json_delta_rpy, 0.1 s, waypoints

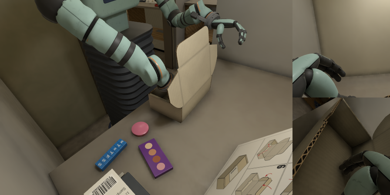R 514 -170 855, 14 -3 -99, 29 96 1, 64, tips 13 1 104, 18 78 106, 4 77 105. L 584 47 1013, 51 -55 -66, -86 -34 -38, 40, tips 13 -13 104, 17 -66 105, 3 -66 105. Base. Camera 775 -571 1286, -57 52 -63, 74 66 -12

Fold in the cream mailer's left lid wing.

{"right": {"position": {"x": -0.7, "y": -0.2, "z": -10.7}, "rotation": {"roll": -0.5, "pitch": 0.8, "yaw": -0.3}, "grip": 0.84, "thumb": {"thumb_x": 2.2, "thumb_y": 0.7, "thumb_z": 0.3}, "index": {"index_x": 1.0, "index_y": 6.0, "index_z": -2.0}, "middle": {"middle_x": 0.0, "middle_y": 0.2, "middle_z": 0.0}}, "left": {"position": {"x": 1.4, "y": -1.3, "z": -1.6}, "rotation": {"roll": 0.0, "pitch": 0.1, "yaw": 0.0}, "thumb": {"thumb_x": 0.0, "thumb_y": 0.9, "thumb_z": -0.1}, "index": {"index_x": 0.0, "index_y": 0.6, "index_z": 0.0}, "middle": {"middle_x": 0.0, "middle_y": -0.1, "middle_z": 0.0}}, "base": {"forward": 0.1, "left": 0.3, "turn_left": 0.0}}
